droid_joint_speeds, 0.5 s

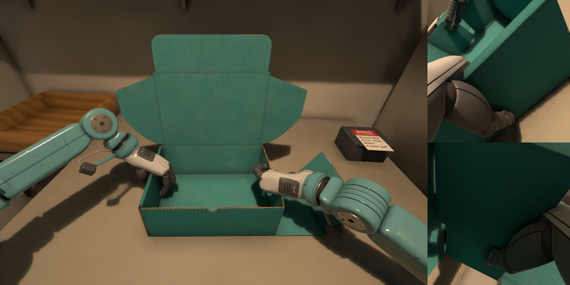R joints 38 44 -36 123 36 -41 -54, 569 -142 81, 91 -1 -41, 3 100 3, 0, tips 17 40 125, 21 51 125, 4 53 124. L joints 77 36 -62 81 97 -77 -52, 547 147 31, 1 1 -100, -1 100 1, 4, tips 16 -36 124, 21 -55 124, 4 -56 124. Torso joints 243. Base. Head 0 36. Camera 182 0 451, 81 0 -58, 0 -100 0

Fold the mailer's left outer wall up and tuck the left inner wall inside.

[0.00, 0.00, 0.00, 0.00, 0.01, 0.00, 0.00, 1.00, 0.000, 0.000, 0.000, 0.000, 0.000, 0.000, 0.000, 0.000, 0.000, 0.04, 0.01, 0.03, 0.01, 0.03, -0.06, 0.03, 0.99, 0.003, -0.008, -0.007, -0.001, 0.005, -0.004, 0.000, 0.002, -0.001, 0.001, 0.000, 0.000, 0.000, 0.00, 0.00]
